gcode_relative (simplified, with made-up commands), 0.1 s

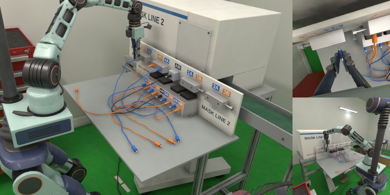R 600 272 157, 9 0 -100, 2 -100 0, 12. Base. Camera -151 -991 696, 48 73 -48, 85 -53 5

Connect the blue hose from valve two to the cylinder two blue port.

G91 G1 X4.5 Y-0.6 Z0.5 A0.0 B0.0 C0.0 S0.0
